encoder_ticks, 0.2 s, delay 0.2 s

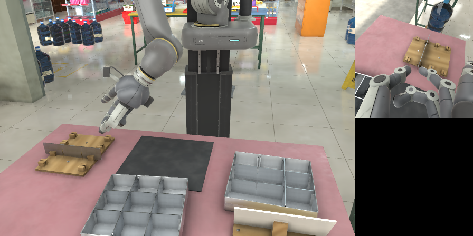R joints 49 53 39 114 97 -75 73, 550 -315 947, 11 -66 -74, -99 -16 1, 18, tips 0 -19 175, 30 123 159, 0 22 178, -30 -25 119. Torso joints 867. Camera 1329 -22 1350, -89 -9 -44, -8 100 -4
2605,2654,2493,3348,3149,1200,2883,18,0,-19,175,30,123,159,0,22,178,-30,-25,119,867

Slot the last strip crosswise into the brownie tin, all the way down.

2732,2705,2511,3203,3263,1290,2685,18,0,-19,176,30,124,157,0,22,177,-30,-25,119,866
